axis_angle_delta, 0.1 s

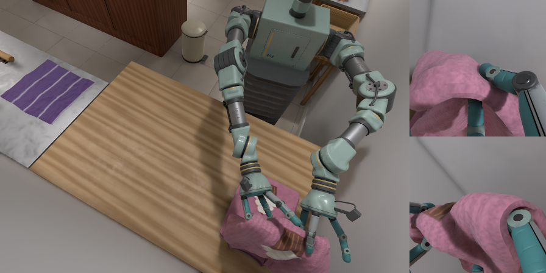R 856 29 379, 89 45 -9, 13 -44 -89, 123, tips 0 -104 134, 1 1 142, -89 51 135. L 867 151 384, 94 1 -34, 29 -54 79, 59, tips 0 10 148, 79 -46 142, -7 -8 147. Base. Camera 955 -161 1003, -45 -7 -89, -28 96 7

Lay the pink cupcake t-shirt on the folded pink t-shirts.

right position: 0.0 0.0 0.0; thumb: 0.0 0.0 0.0; index: 0.0 -0.1 0.0; middle: 0.0 0.0 0.0
left position: 0.0 0.0 0.0; gripper: 4.4; thumb: 0.0 -0.4 -0.2; index: 0.0 0.0 0.0; middle: 0.2 0.5 -0.2
base: 0.0 0.0 0.0
